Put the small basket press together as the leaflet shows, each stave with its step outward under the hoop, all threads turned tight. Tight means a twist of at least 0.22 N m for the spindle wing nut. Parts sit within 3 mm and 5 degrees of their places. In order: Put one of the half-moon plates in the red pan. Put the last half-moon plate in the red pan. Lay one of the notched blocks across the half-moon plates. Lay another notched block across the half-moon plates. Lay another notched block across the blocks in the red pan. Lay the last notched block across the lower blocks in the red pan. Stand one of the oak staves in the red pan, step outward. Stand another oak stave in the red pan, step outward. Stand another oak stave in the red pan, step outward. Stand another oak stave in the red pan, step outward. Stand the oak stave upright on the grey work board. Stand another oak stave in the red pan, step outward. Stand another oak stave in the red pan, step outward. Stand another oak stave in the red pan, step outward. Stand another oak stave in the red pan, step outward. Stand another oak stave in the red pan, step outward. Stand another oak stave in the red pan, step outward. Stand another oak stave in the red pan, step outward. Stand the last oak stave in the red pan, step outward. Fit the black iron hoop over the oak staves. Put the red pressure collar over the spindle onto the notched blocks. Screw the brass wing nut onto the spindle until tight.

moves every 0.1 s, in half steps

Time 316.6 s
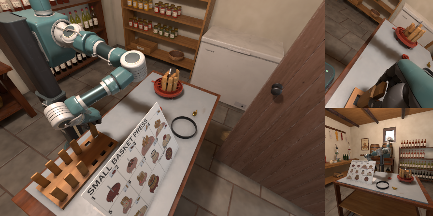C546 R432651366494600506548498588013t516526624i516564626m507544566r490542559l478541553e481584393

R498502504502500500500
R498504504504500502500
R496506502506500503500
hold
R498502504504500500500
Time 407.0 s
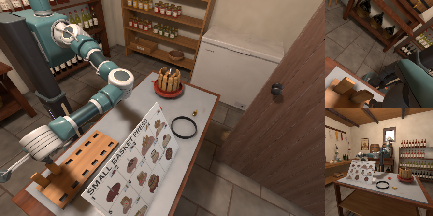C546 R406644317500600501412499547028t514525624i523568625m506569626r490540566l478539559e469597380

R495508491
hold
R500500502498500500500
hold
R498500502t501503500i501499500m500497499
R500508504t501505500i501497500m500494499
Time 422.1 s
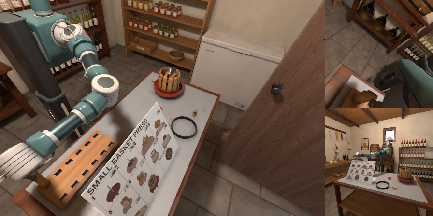C546 R400645304500600500411500546028t515525624i523568625m507568625r490540566l479539560e456598369

R499526506i500496500m500495500
R499524506t500504500i500496500m500495500
R498518504t500504500i500496500m500495500
R498512504t500504500i500496500m500495500
R500506504t500504500i500496500m500495500
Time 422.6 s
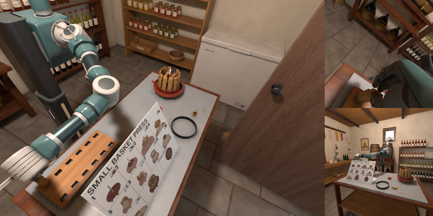C546 R400651305500600500411500546012t515533624i523561625m507559625r490540566l479539560e457600370

Rt500504500i500496500m500495500
Rt500504500i500496500m500497500
Rt500499500i500495500m499500500
Rt500503499i500499500m499498499
R500498502t500508498i499498499m499495498r500501499l500500499
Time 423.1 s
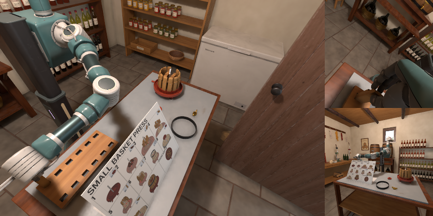C546 R400651305500600500411500546008t515533625i524556626m506557626r490540566l479539560e457600370

R500490502t501514496i499498498m500493497r500500497l500500497
R498478502t501515495i499495498m500493497l501500497
R498464504i499494498r500500497
R500456504m499492497r500500497l501501497
R501462506
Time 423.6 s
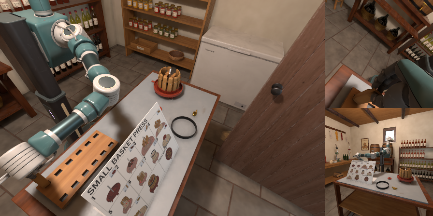C546 R400646305500600500411500546006t516536624i524557625m506556626r491540563l479539557e457598370

R505472513500502500500r500500497l500500498
R521472532502508500500m500492496r500500497l500500498
R541466556502514500500
R559468582500518500500
R571472597500522502500t500513496r499501498l500501498
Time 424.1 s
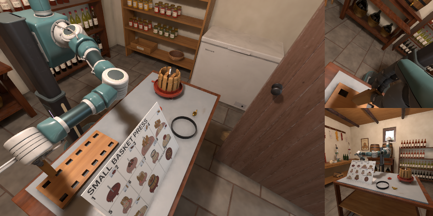C546 R408637315500600500415500553006t516536624i523557625m507556626r491540558l479540553e467593377

R575474603502526500500
R575474603502526500500
R575474605502526500500
R577474606502526500500r500502499l500501499
R575474605502526500500
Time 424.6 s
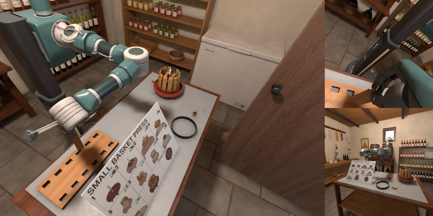C546 R428631342500600500430500571006t516536624i523557625m507556626r490541557l479541551e485579398

R575474603502526500500
R575474603502526500500
R577474604502526500500
R577472604502526500500
R577474606502526500500e501432597
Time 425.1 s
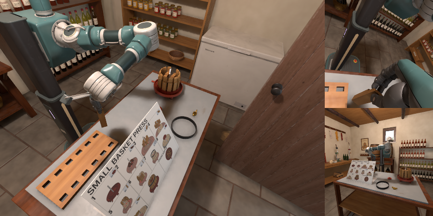C546 R448624370500600500448500586006t516536624i523557625m507556626r490542556l478542551e492564424

R575476605502524498500e483406593
R575474603502524498500e464386583
R575472601502526498500e451388576
R575472599502526500500e445402569
R575474601502526500500e446426567
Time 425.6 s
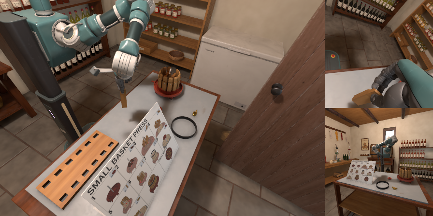C546 R468617397500600501469500595006t516536624i523557625m507556626r490542556l478542551e482537447

R575474601502526498500e446440565
R575474601500526498500e448452563
R575474601500526498500e448458557
R575474601502526498500e454476560
R575472599502526498500e462494565
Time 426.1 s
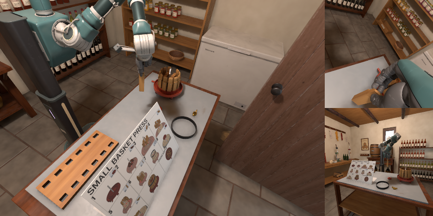C546 R486611422501600500490500599006t516536624i523557625m507556626r490542556l478542551e467525465

R577472602500526498500e468504567
R577474602500526498500
R575474601502526496500
R575474599502526496500
R575474599500524498500
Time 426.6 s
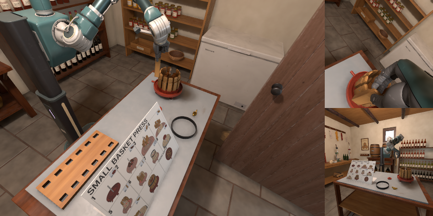C546 R506605449501600500513499599006t516536624i523557625m507556626r490542556l478542551e458527483

R575476601500524498500
R577480602502526496500
R575486601502526496500
R572504595500524498500
R564522586500522498500
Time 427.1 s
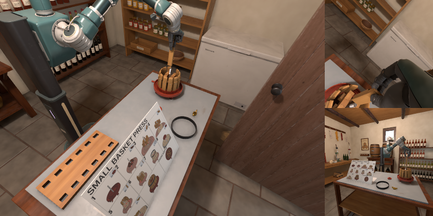C546 R527601479502600500537500593006t516536624i523557625m507556626r490542556l478542551e453534494

R548528565502518496500
R530522541502512496500
R512510517
Rt499513496r500501500
hold
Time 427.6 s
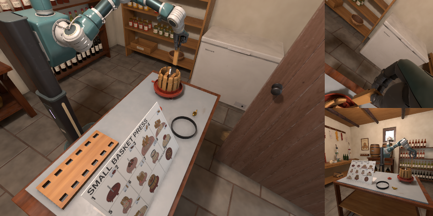C546 R535605489503600500545499589006t516536624i523557625m507556626r490542556l478542551e454540498

hold
hold
hold
R498498498
R498498496
hold
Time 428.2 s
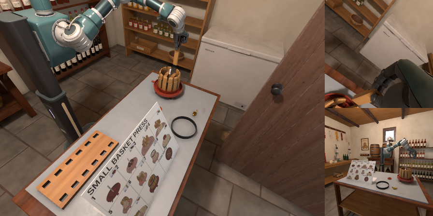C546 R535605489503600500545498589006t515536625i523557625m507556626r490543556l478542551e454540498

R496498498
hold
hold
R496500500500498500500
R496504502498494500500e509500493
R496516502498492500500
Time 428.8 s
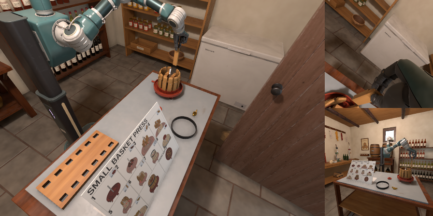C546 R535606489503600500543499590006t515536625i523557625m507556626r490543556l478542551e454539497

R494530503498490500500
R494562501498492500500
R496590502500494500500
R498604500
R498598498
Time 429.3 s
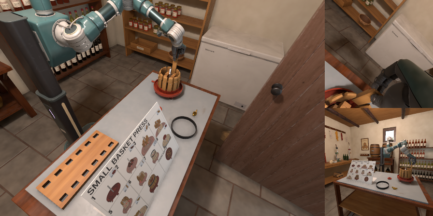C546 R535624489503600499537500593006t515536625i523557625m507556626r490543556l478542551e459547498

R496570498
R494538499
R494514499
hold
R498498500
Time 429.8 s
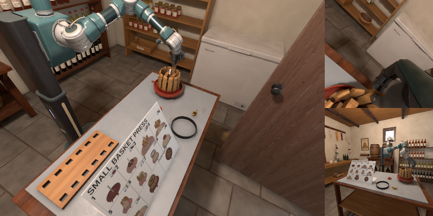C546 R535635489503600499537500593006t515536625i523557625m507556626r490543556l478542551e462553499

hold
hold
hold
R498502498
R498506498
R498508498
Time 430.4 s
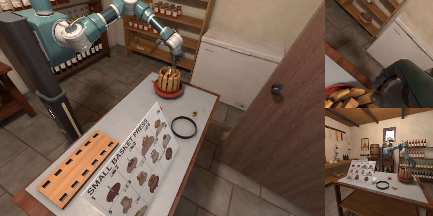C546 R535636489503600499537500593006t515536625i523557625m507556626r490543556l478542551e462553499

R498506500
R498508500
R496510500
R496506498
hold
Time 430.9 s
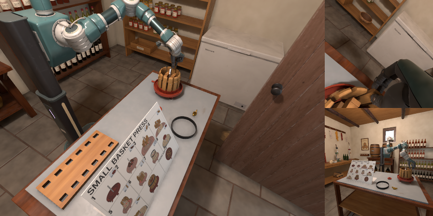C546 R535639489503600499537500593006t515536625i523557625m507556626r490543556l478542551e463555499

hold
hold
R498510500t500507498i500497499m500496498
R498520500t500499500i500499500m500499500
R496520500i500501500m500501500
R496508500t500499500i500502500m500502500
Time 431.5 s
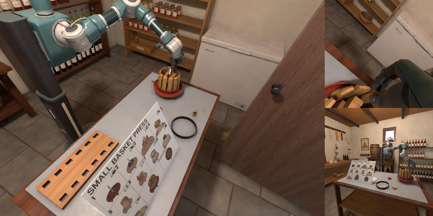C546 R535642489503600499537500593009t515533625i524557625m507557626r490543556l478542551e464557499

Rt500499500i500503500m500502500
R496494500t500498500i500503500m500503500
R496486500t500492499i500508500m500509499r500498503l500499503
R496476498r500497504
R497456492500496500500t500495500r500498506l501498506
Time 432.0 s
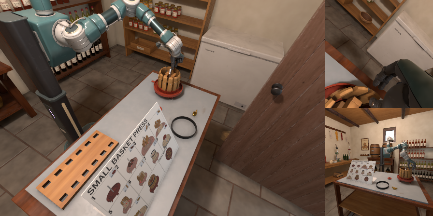C546 R535639489503600499537500593024t515527624i524566625m507566625r490541559l478540553e463555499

R496440478498488500500m499502500l500499503
R495438445498472500500i500501500r500500503
R494450411498458502500r500500502l500500502
R494476387496446502500r500500502
R494500375496438502500r500500502
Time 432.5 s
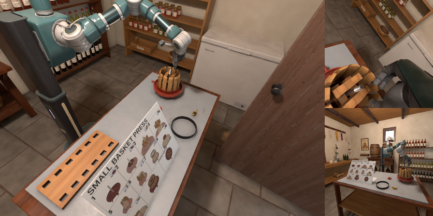C546 R534627469503600497503502600026t515526625i524567625m506567625r490540564l478539558e471550489

R492524373496436502500r500500502l500500502
R489542376496438502500
R489554380494440501500e558542411
R491560385494442499500l501500501e548540412
R490566387496444498500e544554418
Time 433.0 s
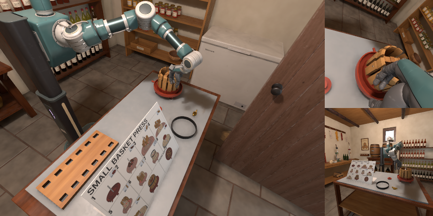C546 R533640436505600495449506586026t515526625i524567625m506567625r490540566l479539560e487559467

R490568387496444498500
R490568389496444498500
R490568389494444497500
R490568387494444497500
R492566389496444496500
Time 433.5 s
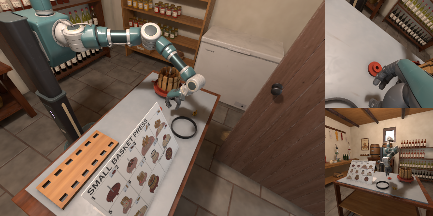C546 R532657409508600495416509554026t515526625i524567625m506567625r490540566l479539560e494576449

R491564397498448496500
R492560411498454496500
R493544441498470498500e496550459
R495526469498484498500
R495512491
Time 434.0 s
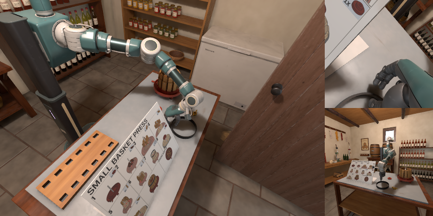C546 R532672389512599498403512521026t515526625i524567625m506567625r490540566l479539560e494589437

hold
hold
R496498500
R496500500
R498508500
R500518500
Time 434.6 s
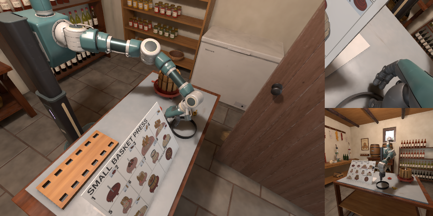C546 R532673389512599497403512522026t515526625i524567625m506567625r490540566l479539560e494590437

R500524502
R498524502
R496520502
R496512500
R496504502
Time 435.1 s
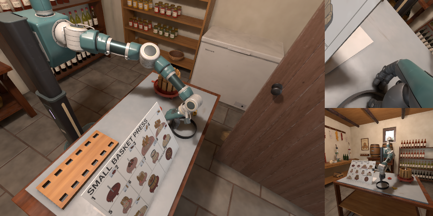C546 R532678389512599497403512522026t515526625i524567625m506567625r490540566l479539560e494594434

R496502502
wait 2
Rt500506500i500496500m500495500
hold
Rt500506500m500495500
Rt500506500i500496500m500495500
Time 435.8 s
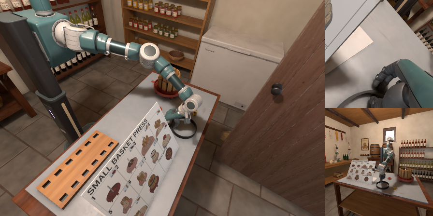C546 R532679389511599497403512522016t515531625i524564625m506562625r490540566l479539560e494594434

Rt500505500i500496500m500495500
Rt500505500i500496500m500495500
Rt500505500i500496500m500495500
Rt500505500i500496501m500499500
Rt500506499i500496500
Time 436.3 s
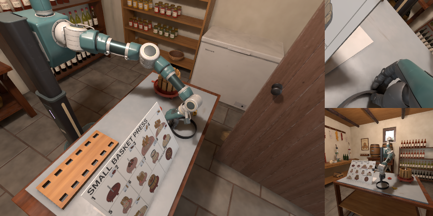C546 R532679389511599497403512522004t515538625i524558625m506557626r490540566l479539560e494594434

Rt500501499i500495500m500501499
Ri500494499
Ri500495500
Rt501513496i499498499m500494498r500500499l500500499
Rt502524490i498493496m500489495r500500497l500500497
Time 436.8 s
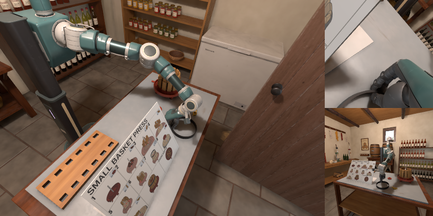C546 R532679390512599497403512522001t515539624i524552626m506558625r490540566l479539560e494594434

Rt504531485i497489494m499486493
Rt504529486r500500497l501500497
Rr500500497l501501498
Rl501501498
Rt505527487r500500497l500500498
